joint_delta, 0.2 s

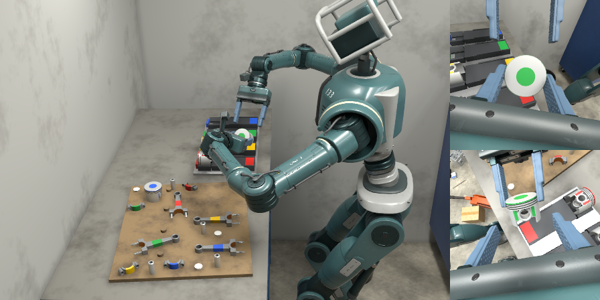R joints 82 49 -74 121 98 -62 -10, 403 -45 182, 11 64 -76, 98 -17 0, 80. L joints 66 45 -73 101 136 -55 -80, 414 17 149, -23 -91 -35, -95 29 -14, 57. Torso joints 388. Base. Camera 16 1644 1025, 24 -84 -48, -97 -25 -4

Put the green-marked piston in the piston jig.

R488467494454530484457500 L500500500500501499500490
